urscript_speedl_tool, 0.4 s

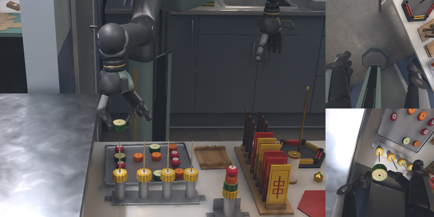R -108 596 1250, 8 99 -11, 83 0 56, 33, tips 0 -27 145, 23 84 143, 0 24 146, -23 82 144. L 415 575 1839, 0 100 0, -57 0 -82, 126, tips 0 76 145, 23 -74 147, 0 -74 147, -23 -74 147. Base. Camera 855, 1 41 91, 100 -2 0

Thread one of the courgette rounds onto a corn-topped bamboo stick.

speedl(in_tool([0.009, -0.001, 0.071, 0.01, -0.01, -0.02]), a=5) # right
rq_move(218) # right
set_thumb([0.000, 0.000, 0.000]) # right
set_index([0.000, 0.000, 0.000]) # right
set_middle([0.000, 0.000, 0.000]) # right
set_ring([0.000, 0.000, 0.000]) # right
speedl(in_tool([0.000, 0.000, 0.000, 0.00, 0.00, 0.00]), a=5) # left
rq_move(0) # left
set_thumb([0.000, 0.000, 0.000]) # left
set_index([0.000, 0.000, 0.000]) # left
set_middle([0.000, 0.000, 0.000]) # left
set_ring([0.000, 0.000, 0.000]) # left
set_base([0.000, 0.000, 0.000])
